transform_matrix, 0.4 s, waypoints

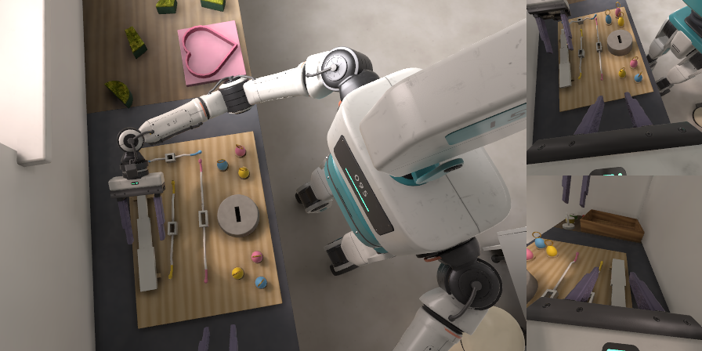R 634 -143 948, 28 84 -46, 96 -29 5, 72. L 535 151 1026, -17 -49 -86, -94 33 0, 50. Base. Camera 394 74 1915, -11 -24 -96, -91 41 0
right matrix: 0.089 0.955 0.282 0.634 0.453 -0.291 0.843 -0.143 0.887 0.053 -0.458 0.948; gripper: 0.072
left matrix: -0.283 -0.944 -0.171 0.535 -0.810 0.330 -0.485 0.151 0.515 0.001 -0.857 1.026; gripper: 0.050
base: 0.000 0.000 0.000

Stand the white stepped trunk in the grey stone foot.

right matrix: 0.128 0.966 0.225 0.665 0.484 -0.259 0.836 -0.122 0.866 0.002 -0.500 0.920
left matrix: -0.282 -0.944 -0.169 0.535 -0.810 0.329 -0.486 0.151 0.515 -0.001 -0.857 1.026
